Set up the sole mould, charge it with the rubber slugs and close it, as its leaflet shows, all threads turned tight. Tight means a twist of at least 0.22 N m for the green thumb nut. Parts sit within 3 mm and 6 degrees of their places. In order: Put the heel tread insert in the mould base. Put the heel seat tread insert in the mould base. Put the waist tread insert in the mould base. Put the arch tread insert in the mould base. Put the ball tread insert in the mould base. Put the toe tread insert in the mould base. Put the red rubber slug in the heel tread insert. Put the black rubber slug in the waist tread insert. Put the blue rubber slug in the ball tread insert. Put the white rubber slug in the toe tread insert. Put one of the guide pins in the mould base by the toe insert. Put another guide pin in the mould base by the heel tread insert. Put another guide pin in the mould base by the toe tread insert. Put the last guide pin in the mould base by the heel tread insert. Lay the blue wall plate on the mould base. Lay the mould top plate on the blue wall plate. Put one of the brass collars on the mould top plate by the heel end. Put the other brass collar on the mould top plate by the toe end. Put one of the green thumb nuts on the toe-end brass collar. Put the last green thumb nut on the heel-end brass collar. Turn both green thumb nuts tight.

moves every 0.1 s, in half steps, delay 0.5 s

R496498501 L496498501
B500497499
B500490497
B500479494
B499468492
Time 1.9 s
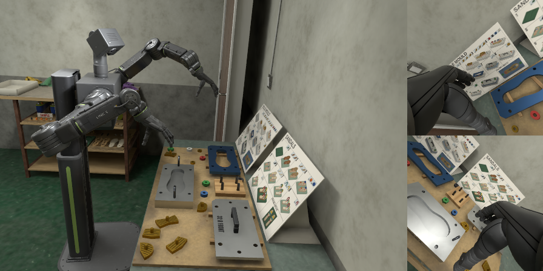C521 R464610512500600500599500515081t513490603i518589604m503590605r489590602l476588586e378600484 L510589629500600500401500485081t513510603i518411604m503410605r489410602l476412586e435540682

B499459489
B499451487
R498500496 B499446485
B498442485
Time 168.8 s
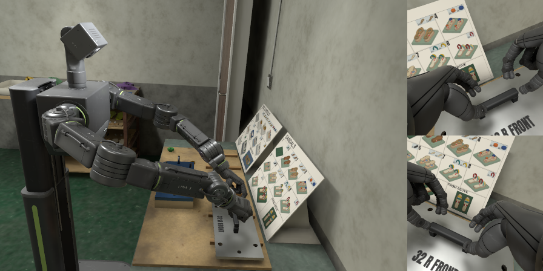C521 R539650462499590543600500502025t513520604i519558605m505558605r492534556l483533550e449585418 L538649482501591458400500498025t513479605i520441606m505442606r492466555l482467550e465597558

R498534506 L498534504
hold
hold
Rt500502500i500498500m500497500 Lt500497500i500504500m500503500
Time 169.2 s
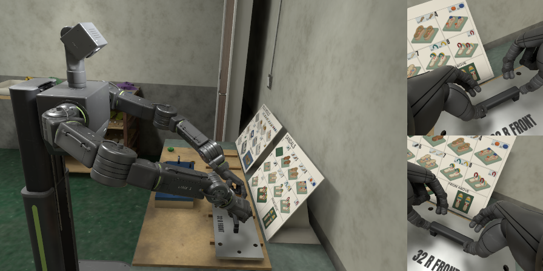C521 R539652463499590543600500502025t513520604i519558605m505558605r492534556l483533550e450586418 L538652483501591458400500498025t513479605i520441606m505442606r492466555l482467550e464598557

Rt500504500i500496500m500495500 L496498504t500494500i500507500m500506500
Rt500504500i500496500m500495500
Rt500504500i500496500m500495500 Lt500495500i500507500m500506500
Rt500504500i500495500m500495500 Li500507500m500506500
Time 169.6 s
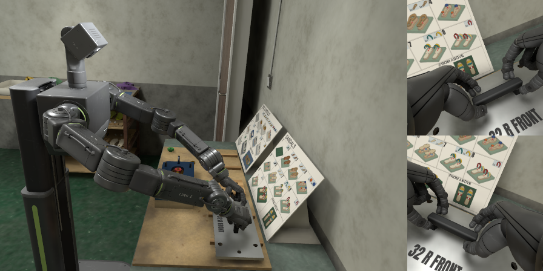C521 R539659463499591542600500502025t513520604i519558605m505558605r492534556l483533550e451590420 L539659483501591458400500498025t513479605i520441606m505442606r492466555l482467550e463602555

Rm500499500 Lt500500499i500502499m500504499
Ri500495500 Lt501489497i499505498m500504498
Rt500505498i500498499m500496498r500500499 L494498502498500500500t502480493i498509496m500507496r500500498l501500498
Rt501514495i499494497m500492496r500500498l500500498 Lt503473489i498512495m499510494
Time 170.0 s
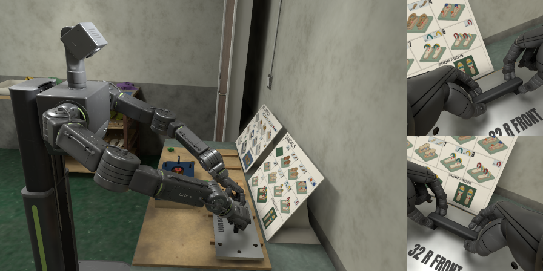C521 R539659463499591542600500502018t513523604i520555605m505554605r492534556l483533550e451590420 L539659483501591458400500498016t513475605i520447606m505447606r492466555l482467550e463602555

Rt502522492i498490496m500488495r500500497 Lt503475490r500500497
Rt502522491i498489496l500500498 Lt503475490i498513495m499511495l500500498
Rr500500498l500500498 Lr500500498
Rm499489495r500500498 Lr500500498l500500498
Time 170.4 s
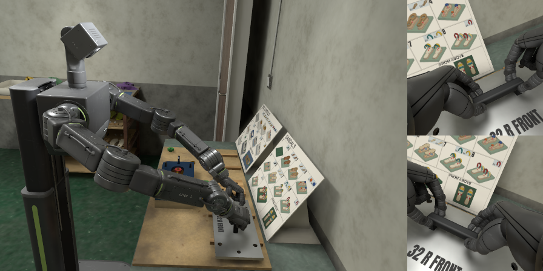C521 R539659463499591542600500502014t513525605i520551606m505552606r492534556l483533550e451590420 L539659483501591458400500498013t513475605i520450606m505450606r492466555l482467550e463602555

Rr500500498l500500498
Rr500500498 Lr499500498l500499498
hold
Rr500500498l500501498 Lr500500498l500499498
hold
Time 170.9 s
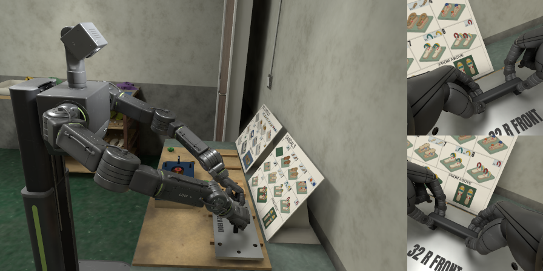C521 R539659463499591542600500502011t513527604i519551605m506551605r492534552l482533547e451590420 L538659483501590457400500498011t513473605i520450606m505450605r492466551l482467546e463602555

hold
R496496502r500501498l500501498 Lr500499499l500499499
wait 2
R490476508 L490478510
R484454518r499501499 L482456518r499499499e515488546
R467426537e490440486 L465428537e525476588
R449406557 L449406557
R433402573 L435396577
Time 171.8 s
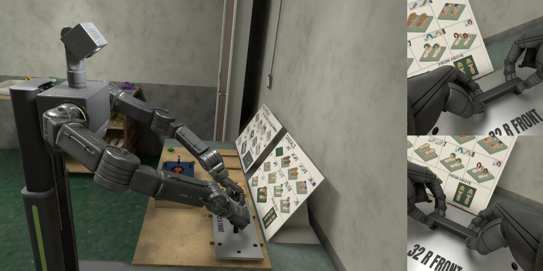C521 R539659463499591542600500502011t513528604i519551605m505551605r492534548l482535543e451590420 L539659483501590457400500498011t513473605i520450606m505450605r492465548l482465543e463602555

R427404581 L427402585
R421422589 L420420591
R416440593 L416442597
R412462599 L412460601e478480622
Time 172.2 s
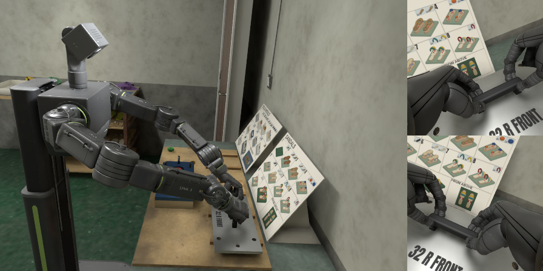C521 R537653466499591542600500502011t512527604i519551605m505551605r491535547l482535543e450585418 L536653486501591458400500498011t512473605i520450606m505449606r491465547l482465543e465601562

R410476603 L410476605e468488619
R408486604 L408488608e460490615
R408492606 L408494608e452494611
R408494606 L408496608
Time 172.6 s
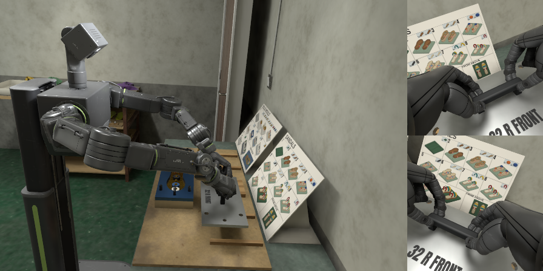C521 R525639479499591542600500502011t513528604i519551605m505551605r491535547l482535543e447574416 L525639499501590457400501498011t513473605i520450606m505449606r491465547l482465543e467595584

R408496604 L408494606
R408496602 L408496604
R410496601e549510563 L410496603
R416498595e549510567 L414500599
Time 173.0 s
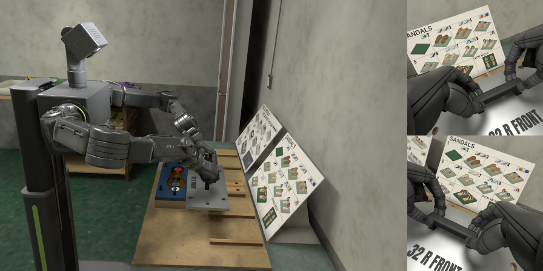C521 R511635496499591542600500502011t513528604i519551605m505551605r491535547l482535543e447573416 L511635516502590457400501498011t513473605i520449606m505449606r491465547l482465543e463593604

R422502589e549508575 L420502591
R431504577 L431506579
R441506563 L443506565
R459504539 L461504543
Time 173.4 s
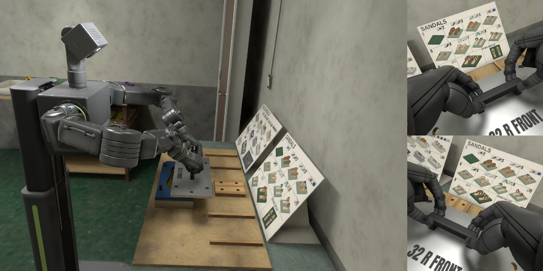C521 R497635513499591542600500502011t513528604i519551605m505551605r491535547l482535543e453575422 L496635533501590457400501498011t513473605i520449606m505449606r491465547l482465543e452593622

R478500520 L478500522
Rt503521492r500501500
hold
hold
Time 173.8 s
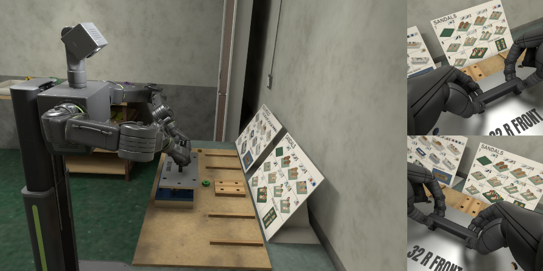C521 R484637527499591542600500502011t513528604i519551605m505551605r491535547l482535543e461577434 L484637547501590457400500498011t513473605i520449606m505449606r491465547l482465543e438592637

hold
hold
R498496494
hold
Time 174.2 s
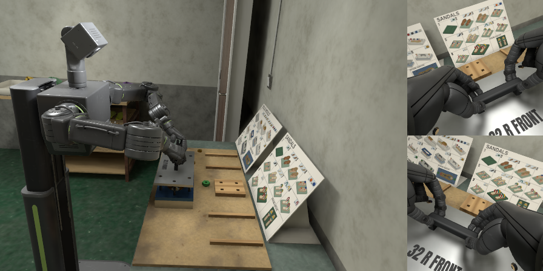C521 R481637532499591542600500502011t513527604i519551605m505551605r491535547l482535543e464579439 L480637551501590457400500498011t513473605i520449606m505449606r491465547l482465543e431592641

hold
hold
hold
R498498494498500498500 L498498498
R498502492 L500502496500500498500
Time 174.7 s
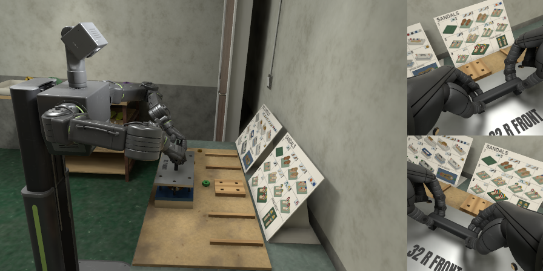C521 R481637531499591542600500502011t513527604i519551605m505551605r491536547l482535543e464579439 L480637551501590457400500498011t513473605i520449606m505449606r491465547l482465543e431592641

R498506492 L500508496
R498510492 L498510498
R498516494 L496516500
R498520496 L496520500
R498526496 L496526502e502506496
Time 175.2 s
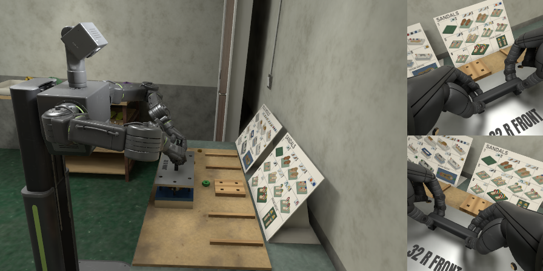C521 R481638531499591542600500502011t513527604i519551605m505551605r491536547l482535543e464579439 L481638551501590457400500498011t513473605i520449606m505449606r491465547l482465543e432592641

R496528496e500518502 L498528502
R496532496e502516504 L496530500
R496530496 L496530500
R496526496 L496526500
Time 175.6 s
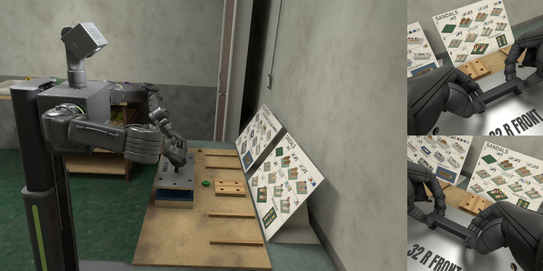C521 R481640530499591541600500502011t513527604i519551605m505551605r491536547l482535543e464580439 L481640551501590457400501498011t513473605i520449606m505449606r491465547l482465543e432593641

R498522498t502516494i499492497m499491496 L498524500t501482493i499510496m500509495
R498514496t501506498i500497499m500497499 Lt500494498i500504499m500503499
Rt500499500i500501500m500501500 Lt500501500i500499500m500499500
Rt500499500i500502500 Lt500501500i499498500
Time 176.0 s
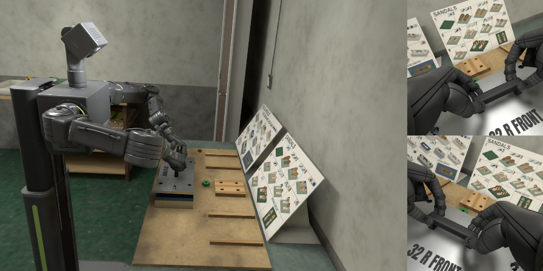C521 R481646531499591541600500502011t513528604i519551605m505551605r491536547l482535543e464584439 L481646551501590457400501498011t513473605i520449606m505449606r491465547l482465543e432595640

Rt500499500i500502500m500502500 Lt500501500i499498500m500498500
Rt500498500i500502500m500502500 Lt500502500i499498500m500498500
Lt500503500i500497500m500497500
hold
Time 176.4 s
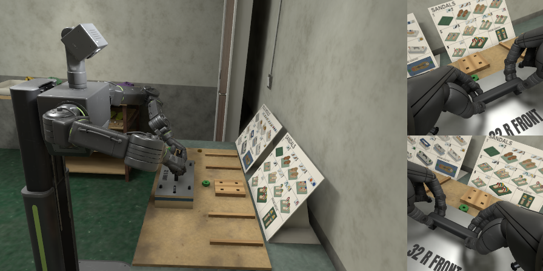C521 R481650530499591541600500502012t513526604i520551605m505551606r491536547l482535543e464587440 L481650551501590457400501498012t513474605i520449606m506449606r491465547l482465543e432598640

Rm500501500r500500501l500499502 Lt500501500r500502502l500500502
Rr500498505l501498503 Li500500499m500500499r500501505l501502504
Rt499500500r500499504l501498505 Lt500499500l501503504
Rl500499502 Li500501500r500500503l501502504
Rr500500502l500500501 Lr500500502l500500502
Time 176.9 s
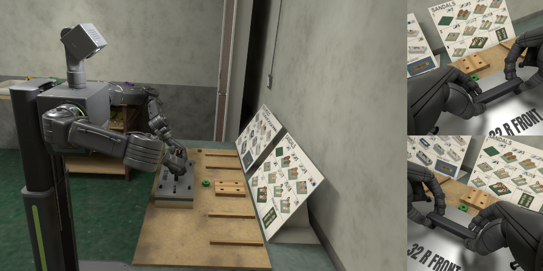C521 R481650530499591541600500502017t513524604i520554605m505554606r491536547l482535543e464587440 L481650551501590457400501498018t513476605i519446606m505446606r491465547l482465543e432598640

Rl500499502 Ll500500502
Rr500500502l501499502 Lr500500502
hold
Rr500500502l500500501 Lr500500502l500500501
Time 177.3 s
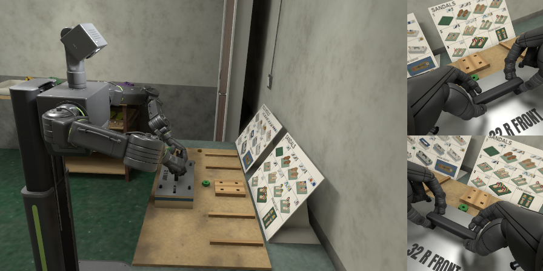C521 R481650530499591541600500502018t513524604i520554605m505555606r491534551l482533546e464587440 L481650551501590457400501498020t513477605i520445605m505445605r491466551l482466546e432598640

hold
hold
Rm500500499r500500501l500501501 L500500496
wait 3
R498476500500498498500 L498476498
R502456500498492496500t500498500i500503500m500503500 L500456504t500501500i500499500
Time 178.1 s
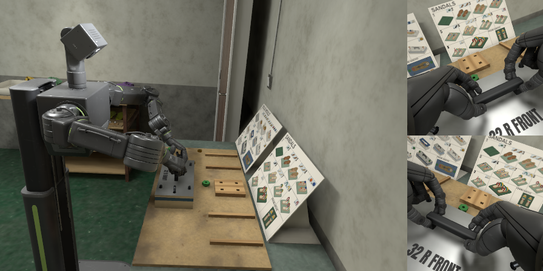C521 R481650530499591541600500502018t512524604i520554605m505555606r492534555l482532549e464587440 L481650551501590457400501498019t513476605i520445606m505445605r491466555l482467550e432598640

R520452504492468490500 L509450538506506498500
R542466511486442486500t500497500i500503500e496438492 L521462580510512496500t500502500i500498500m500498501e443450539
R564482515482422482500t500496500i500503500m500503500e498428504 L532480619514518496500
R574492517480412480500e504418526 L538492641516520496500i500498500m500498500
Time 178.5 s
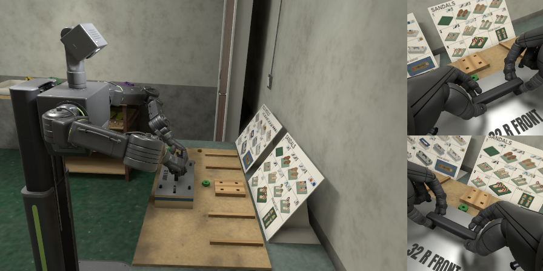C521 R481650530499591541600500502018t512524604i520554605m505555605r492534555l482533550e464587440 L481650550501590457400501498019t513476605i520445606m505445605r491466555l482467550e433598640

R578496519480408480500t500496500i500504500m500504500e509404558 L539500651518520496500t500501500m500498500
R578496517482412480500e508378600 L539502649516518494500t500501500
R566492513486430482500t500495500i500505500m500505500e504380620 L532500621514516494500t500502500i500498500m500498500
R552490509490450484500 L522500590510512496500
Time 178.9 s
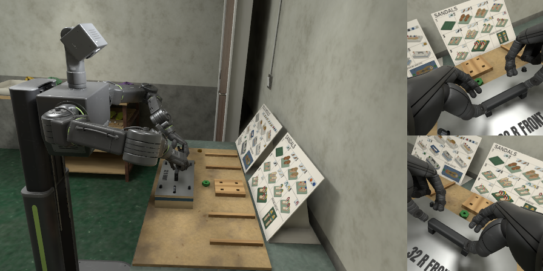C521 R484644531498593538599496517023t512522604i520557605m505557605r492534555l482533550e463581438 L483644555501591460400501501020t513477605i520444606m505445605r491466555l482467550e429593643

R536490507494464488500 L515498562508508496500
R528492504494470492500e497466572 L513500550508506498500
R526496502494470494500e501492544 L511500546508506498500
R524500500492470494500t501498500i500501500m500501500e505508530 L513500548508508498500t500501500
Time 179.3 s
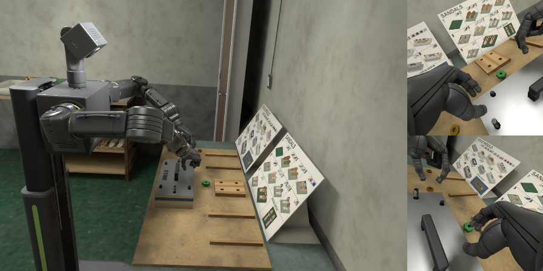C521 R496644534491597524577491563031t512518604i520561605m505561605r492534555l482533550e464565446 L489643579499595468401503512024t513479605i520442606m505442606r491466555l482467550e415586649

R538502505488456490500i500502500m500502500e511522538 L519500574510510498500i500499500m500499500
R552500511484436484500e519544544 L528502608512514496500
R556506515482424484500t500498500i500503500m500502500e525568544 L536502637516518496500t500502500i500498500m500498500
R550514511480422486500m500502500e527588538 L541504651516520494500t500501500i500500499m500499500
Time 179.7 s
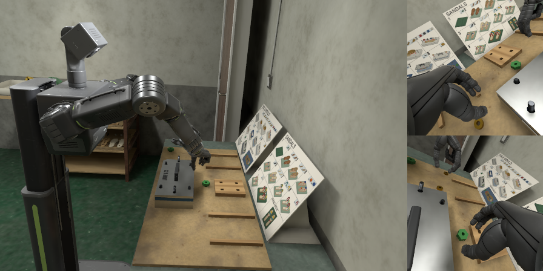C521 R504642536494598518557489581038t512514604i520565605m505565605r492534555l482533550e464552463 L493644593499596473402504518027t513480605i520441606m505441605r491466555l482467550e410585651

R534516503484442490500e520574528 L541504653518520494500t500503500i500498500m500498500
L539506649518520494500t500501500i500499500m500499500
L534532629520522494500t500503500i500497500m500498500
L526568602522524494500t500502500
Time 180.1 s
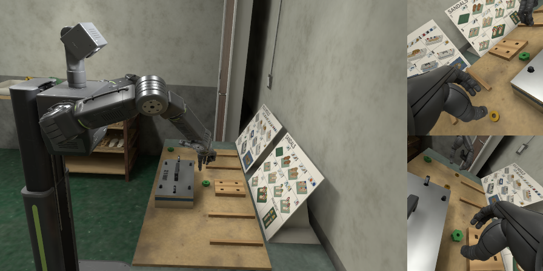C521 R510643536495599511535492593041t513512604i520566605m505566605r492534555l482533550e465554469 L496644605498597478403504524028t512481605i520440606m506440605r491466555l482467550e408585651

L515592564520522496500
R498500498 L507596530516516498500
L502570508512510500500
L498538498
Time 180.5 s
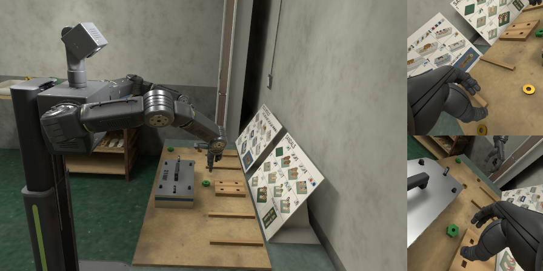C521 R517645538500600500500500600044t513511604i520568605m506568605r492534555l482533550e469565474 L503645631499599487406503535032t512483605i520439606m506438606r491466555l482467550e410585651

hold
hold
hold
hold
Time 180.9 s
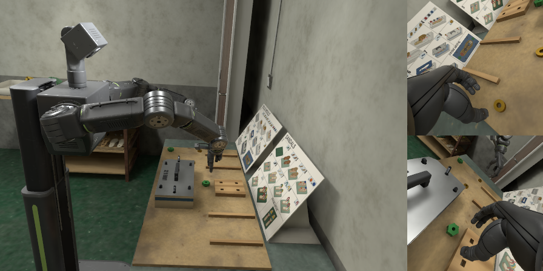C521 R517645538500600500498500600045t513511604i520568605m506568605r492534555l482533550e469566474 L507658645500600497411501546035t512485605i520437605m506437606r491466555l482467550e418590648

hold
hold
R498498498 L498496496
hold
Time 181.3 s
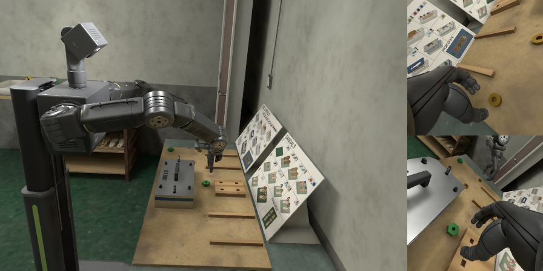C521 R517645538500600500499500600045t513511604i520568605m506568605r492534555l482533550e469566474 L507663645500600500412500548035t512485605i520437605m506437606r491466555l482467550e420592647

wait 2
L492514486
L486532476
L486546476
L488548482t500496500i500503500m500503500
L494534490t500494500i500505500m500506500
hold
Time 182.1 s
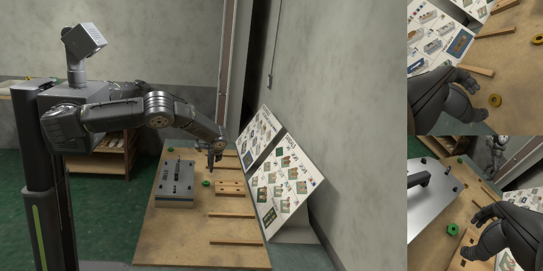C521 R517645538500600500499500600045t513511604i520568605m506568605r492534555l482533550e469566474 L507663645500600500412500548035t512485605i520437605m506437606r491466555l482467550e420592647

Lt500495500i500505500m500506500
Lt500495500i500505500m500506500
Lt500495500i500505500
Lt500500499i500505500m500501500
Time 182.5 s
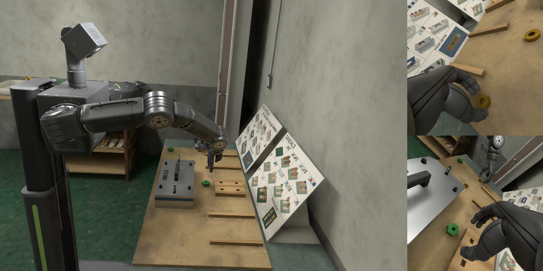C521 R517645538500600500499500600045t513511604i520568605m506568605r492534555l482533550e469566474 L506670642500600500412500548032t512483605i520438605m506438606r491466555l482467550e420594647

Lt500497499i500501500m500503499
Lt501492498i500502499m500505498
Lt501487497i499503499m499507498r500500498l501500498
L496496498t501486496i499505498m499507497
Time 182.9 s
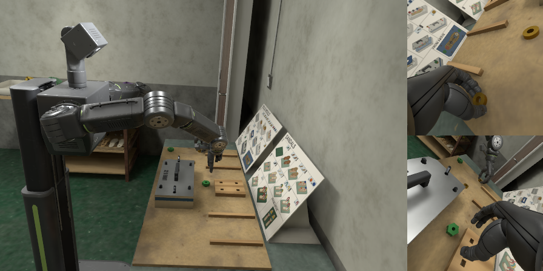C521 R517645538500600500499500600045t513511604i520568605m506568605r492534555l482533550e469566474 L506671641500600500412500548021t512478605i520444605m506444606r491466555l482467550e420595647

L494482488r500500498
L488464472t501488497m500508497r500500498l501500498
L477446440r500500498e472464516
L466438407r500500498l501500498e464460517
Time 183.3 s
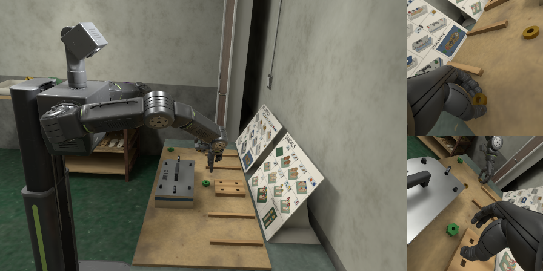C521 R517645538500600500499500600045t513511604i520568605m506568605r492534555l482533550e469566474 L506671641500600500412500548020t512477604i520445605m506445606r491466555l482467550e420595647

L456436381e464466515
L452436369r500500498l500500498e464472513
L450440363
L450442361
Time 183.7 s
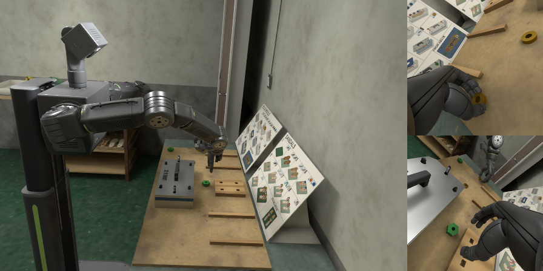C521 R517645538500600500499500600045t513511604i520568605m506568605r492534555l482533550e469566474 L505668639500600500412500548018t513476604i520445605m505445605r491466552l483467547e419593647

L450446359r500499498l500499498
L450448359
L448454359
L450458363
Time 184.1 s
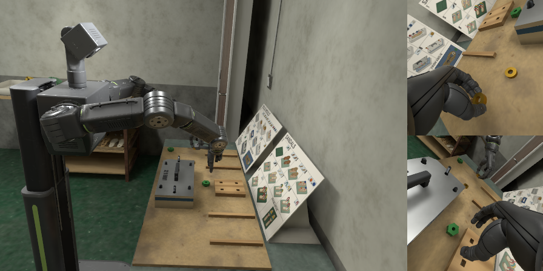C521 R517645538500600500499500600045t513511604i520568605m506568605r492534555l482533550e469566474 L498658621500600500412500548018t513476604i520446605m505445605r492466550l483467545e412587650

L456466379t500488497m500507498r500499499l500499500
L464474405
L477484440e530498491
Le518494494
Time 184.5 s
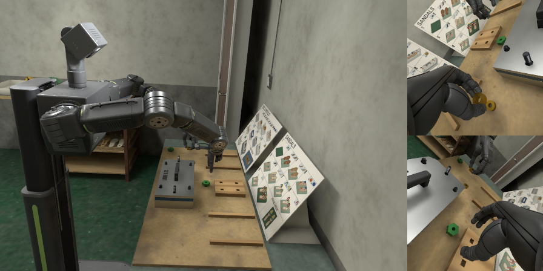C521 R517645538500600500499500600045t513511604i520568605m506568605r492534555l482533550e469566474 L490650598500600500412500548018t513476604i520446605m505445605r492465548l482466543e410585651

L494496488
hold
hold
L498498498
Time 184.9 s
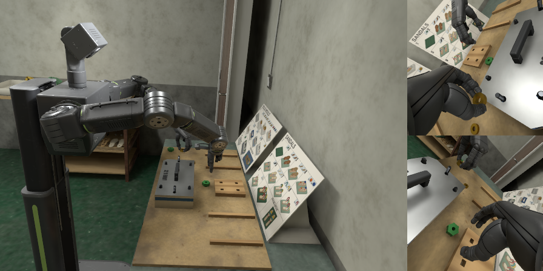C521 R517645538500600500499500600045t513511604i520568605m506568605r492534555l482533550e469566474 L483645579500600500412500548018t512476604i520446605m506445606r492465547l482465543e416586649

L494502494500500498500
L488506488502500496500
L482514484
L484518486
L488524490502500500500
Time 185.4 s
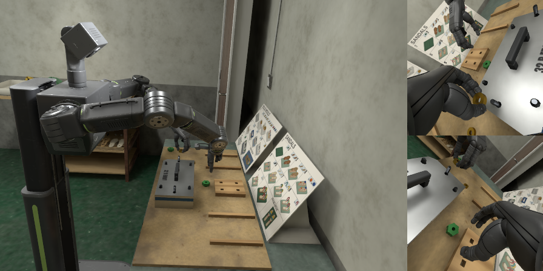C521 R517645538500600500499500600045t513511604i520568605m506568605r492534555l482533550e469566474 L483644577500600500412500548019t512476604i520446605m506445606r492465547l482465543e419585648

L492530494
L496532496
L496534498
L496534498
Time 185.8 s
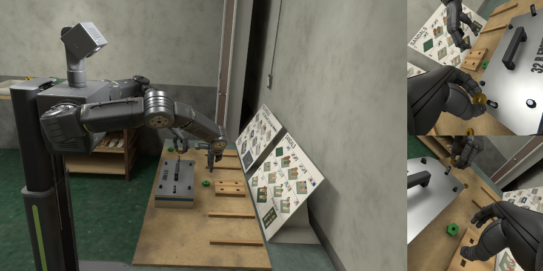C521 R517645538500600500499500600045t513511604i520568605m506568605r492534555l482533550e469566474 L481645576501600500412501548019t512476604i520446605m506445606r492465547l482465543e419586648

L496534498
L498528498t500494499i500502500m500504499
Lt501500500i500501500m500501500
Lt500501500i500499500m500499500
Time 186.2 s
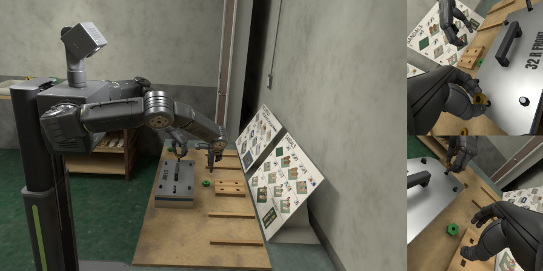C521 R517645538500600500499500600045t513511604i520568605m506568605r492534555l482533550e469566474 L480651575501600501412500548019t512476604i520446605m506445606r492465547l482465543e420587647

Lt500501500i500498500m500498500
Lt500502500i500497500m500497500
Lt500503500i500497500m500496500
Lt500508500i500493500m500491500r500500501l500500501
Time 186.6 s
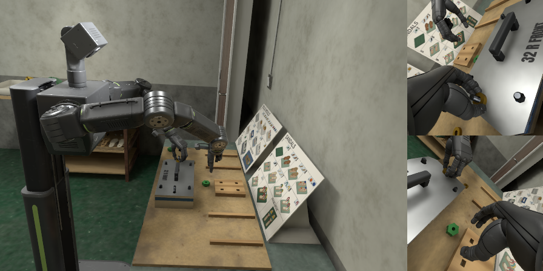C521 R517645538500600500499500600045t513511604i520568605m506568605r492534555l482533550e469566474 L480656575501600501412500548019t512477605i520445605m506445606r492465547l482465543e421590647

Lt500509499i500495500m500491499r500501505l501502503
Ll500502505
Lt500505499i500499500r500501503l500501503
Lt500501500i500499500m500501500r500500502
